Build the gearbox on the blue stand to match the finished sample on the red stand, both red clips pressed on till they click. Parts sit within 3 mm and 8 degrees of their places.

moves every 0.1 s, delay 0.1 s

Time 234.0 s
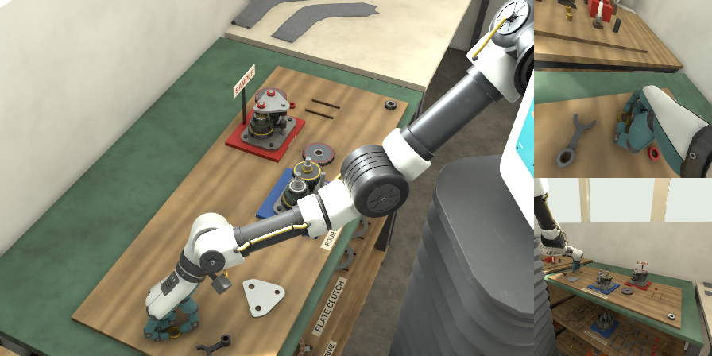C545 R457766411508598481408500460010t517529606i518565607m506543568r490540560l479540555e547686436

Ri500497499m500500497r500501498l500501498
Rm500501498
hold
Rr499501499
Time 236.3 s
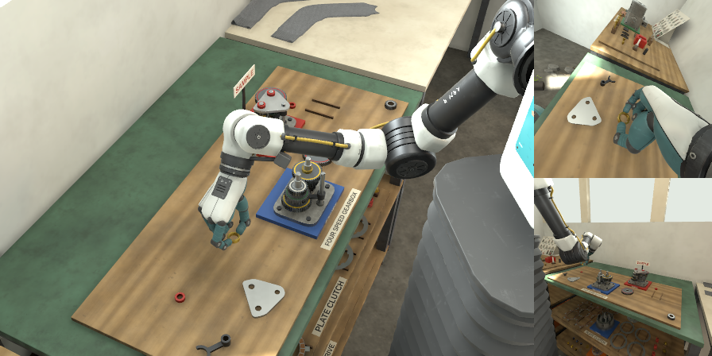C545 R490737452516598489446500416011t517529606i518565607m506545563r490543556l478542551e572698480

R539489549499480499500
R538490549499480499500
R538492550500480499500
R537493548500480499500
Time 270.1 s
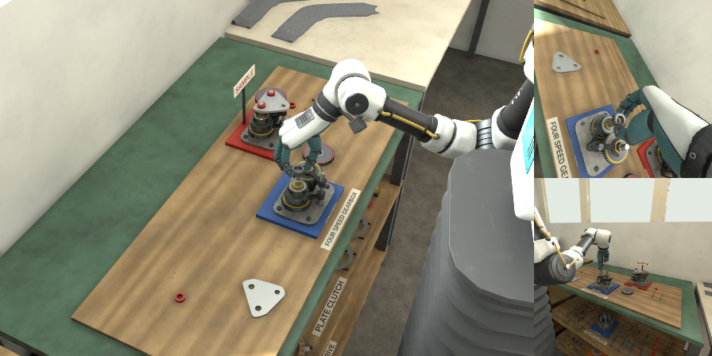C545 R519732491500600499403500477022t514527624i524564626m506564625r490543556l478542551e615705476

R501512499
R500512499
R500511499
R500508499
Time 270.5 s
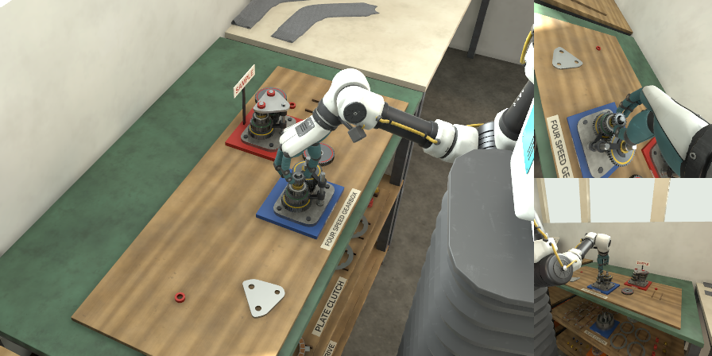C545 R519737491500600499403500477022t514527624i524564626m506564626r490543556l478542551e615705474

hold
hold
hold
Rt501507499i499496499m500497499
Rt500499500i500499500m500499500
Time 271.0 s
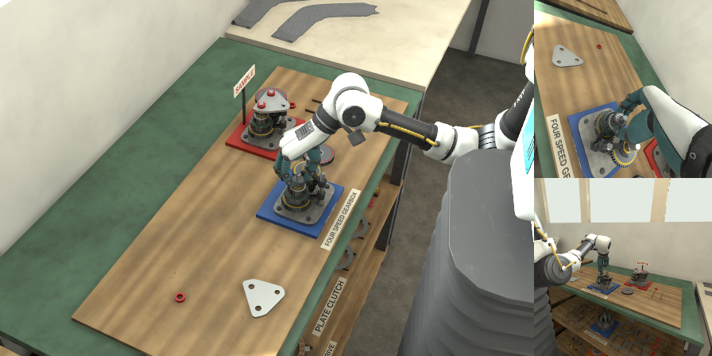C545 R519738491500600499403500477022t514527624i524564626m506564626r490543556l478542551e616705474

Rt500498500i500502500m500502500
Rt500496500i500504500m500504500
Rt500495500i500507500m500507500r500499502l500499501
Rt500497500m500506500r501497503l501498505
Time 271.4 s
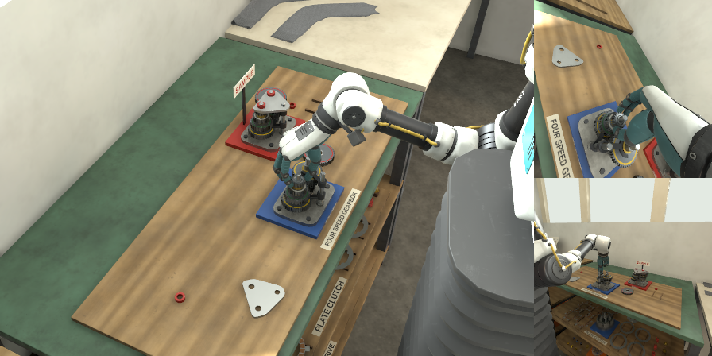C545 R519738491500600499403500477029t514524624i524567626m506568626r490543556l478542551e616705474

Rt500499500i500503500m500503500r500498506l500499503
Rr500499504l501498505
R500495499l500500503
R500488499t501501500r500500502l500500502
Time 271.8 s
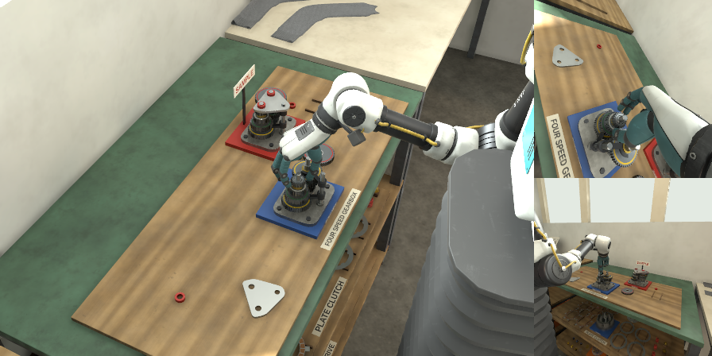C545 R519738491500600499403500477036t514522624i524572626m506572626r490540562l478540556e616705474

R500478500r500500502l500500502
R501468503r500500502
R505469515r500500502
R511482535500500501500r500500502l501500501
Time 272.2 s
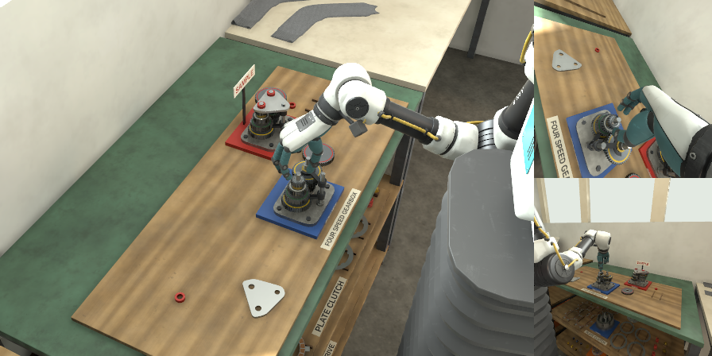C545 R520729492500600500403500477035t515522624i524572626m506572626r490540564l478540558e616703481

R516499549r500500502
R518510553l501499501
R517520549
R515529544
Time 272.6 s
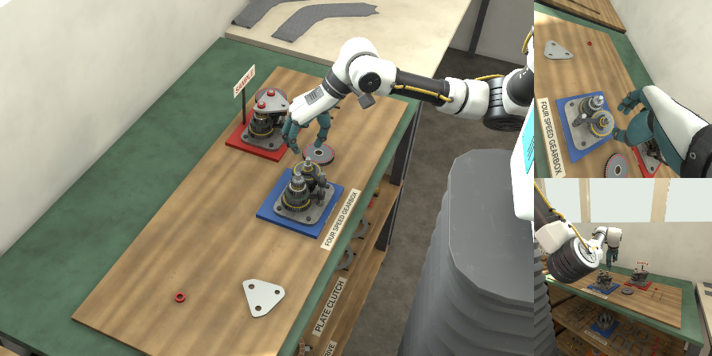C545 R526729511499600500403499477035t515522624i524572626m506572626r490540566l479539560e628689505

R514535541501500501500
R513537540
R513535537
R510529531
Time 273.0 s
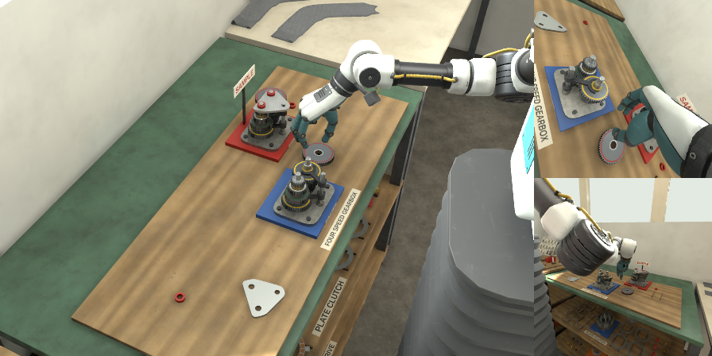C545 R532744528499600500403499477035t515522624i524572626m506572626r490540566l479539560e630685509

R507522521
R504514513
R503507507
hold
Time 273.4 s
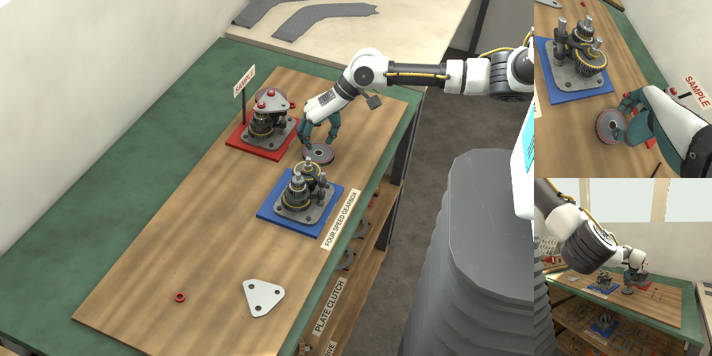C545 R535753537498600500403498477035t515522624i524572626m506572626r490540566l479539560e627685509

hold
hold
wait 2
R500501499t500488500i500511499m500511499
R499503498t500476500i500523499m500523499
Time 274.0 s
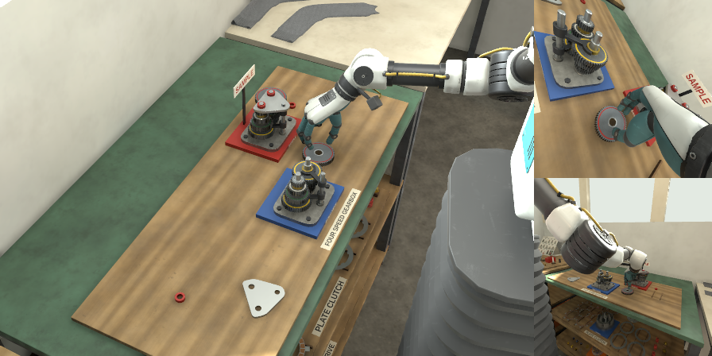C545 R535753537498600500403499477035t515522624i524572626m506572626r490540566l479539560e627685509

R499504498500500501500t500475500i500524500m500524500
R499505498
R500509499499499500500m500506500
R500513499
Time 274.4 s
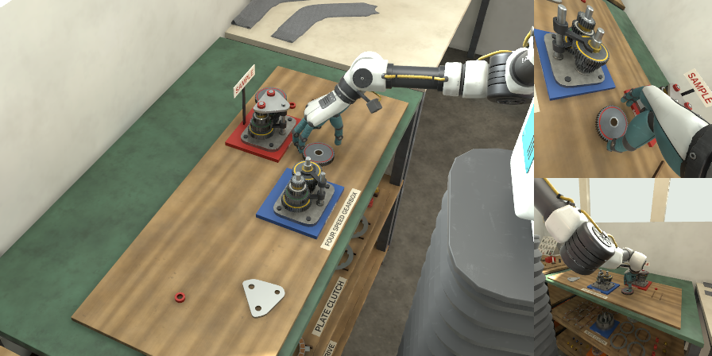C545 R535756537498600500403498477087t515496624i524598626m506598626r490540566l479539560e626687507

R500513499500500500500
R500511499
R500506499
R500502499
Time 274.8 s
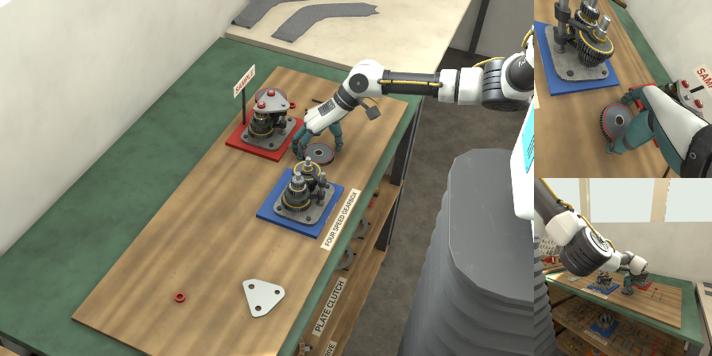C545 R535761537498600499403498476089t515495624i524598626m506598625r490540566l479539560e624689505

R500500499
hold
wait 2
Rt500505500i500496500m500495500
hold
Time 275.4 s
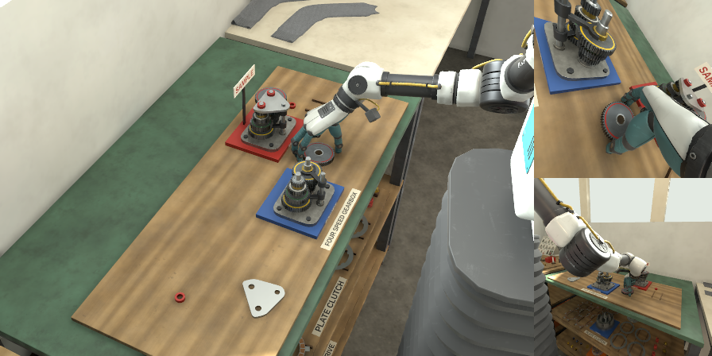C545 R535762537498600500403498476088t515495624i524598626m506598625r490540566l479539560e623689505

Rt500505500i500497500m500495500
Rt500506500i500497500m500495500
Rt500506500i500497500m500495500
Rt500506500i500497500m500495500
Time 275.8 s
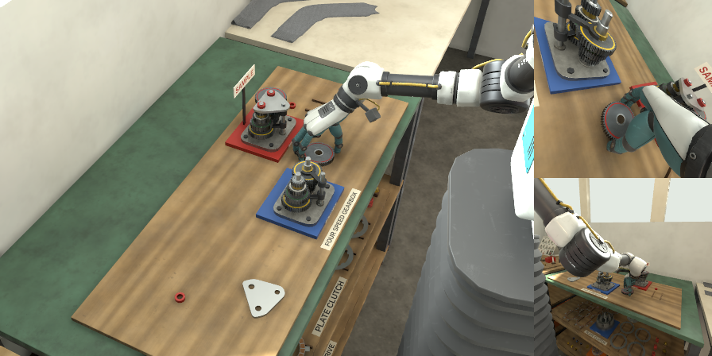C545 R535762537498600500403498476076t515501624i524592626m506591626r490540566l479539560e623689505

Rt500506501i500497500m500501500
Rt500503501i500497500m500501500
Rt500502501i500497500
Rt500506500i500499500m500497500
Rt500515500i499495500m500493499r500501498l500500498
Rt501523499i499491500m500489499r500500497
Rt501524499i499490500r500500497l501500497
Rt501524498i499489500m500489499r500500497
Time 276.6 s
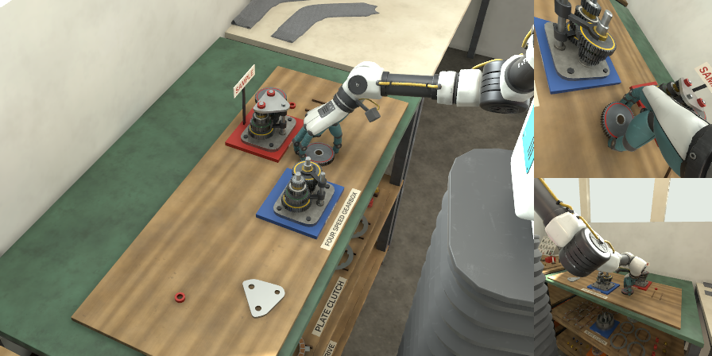C545 R535762537498600500403498476071t515504625i524590625m506590625r490540563l479539558e623689505

R499496499r500500497l501501497
R499491498r500500497
R499483498r500500497l500500498
R499474497r500501497l500500498
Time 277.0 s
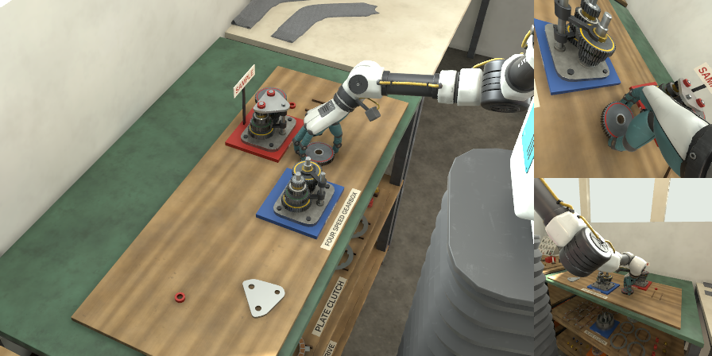C545 R535759537498600499403498476071t515505624i524590625m506590625r490540560l479540554e625688506

R497464489
R494456478r500501498l500501498
R490449467
R489446460
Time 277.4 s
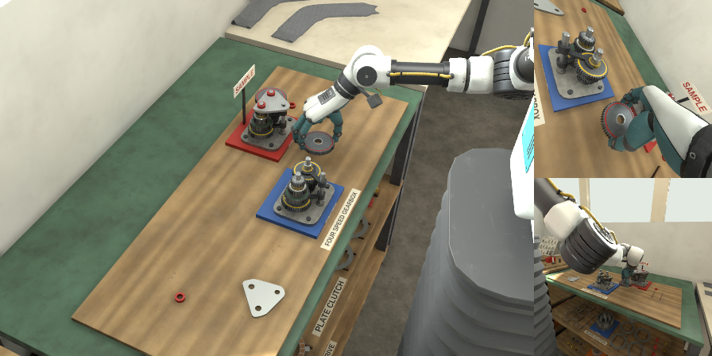C545 R533744530498600500403498476071t515504624i524590625m506590625r490541557l479540552e631683510

R487446453r499501499l500501499
R487455451
R486474452
R488495459m500488499r500501499
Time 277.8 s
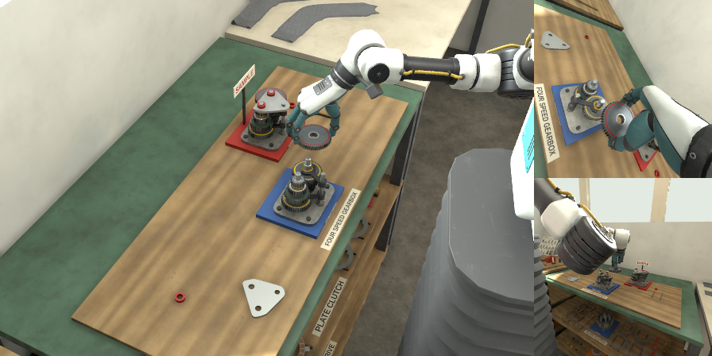C545 R528727511498600500403498477070t515505624i524590625m506590625r490542557l478541551e630687506

R491506470
R495507482
R498504492
hold
